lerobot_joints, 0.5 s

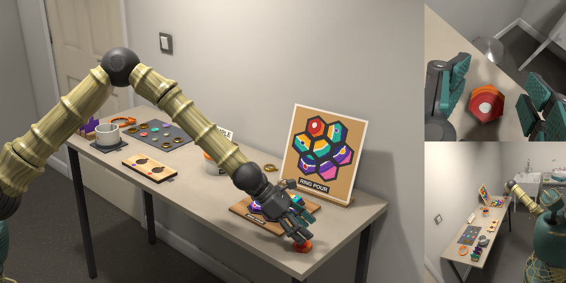R joints 135 22 -60 94 108 -9 102, 522 -1001 68, 21 -72 -66, -96 -29 0, 68. Torso joints 472. Base. Camera -589 -1414 910, 75 49 -43, 54 -84 -2
{"j1.pos": 135.4, "j2.pos": 22.1, "j3.pos": -60.3, "j4.pos": 94.3, "j5.pos": 108.5, "j6.pos": -8.8, "j7.pos": 102.1, "grip.pos": 61, "t1.pos": 472.3, "forward.pos": 0.0, "left.pos": 0.0, "turn_left.pos": 0.0}

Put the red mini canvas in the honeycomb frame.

{"j1.pos": 128.9, "j2.pos": 21.2, "j3.pos": -62.5, "j4.pos": 94.7, "j5.pos": 116.5, "j6.pos": -15.9, "j7.pos": 98.1, "grip.pos": 61, "t1.pos": 472.4, "forward.pos": 0.0, "left.pos": 0.0, "turn_left.pos": 0.0}
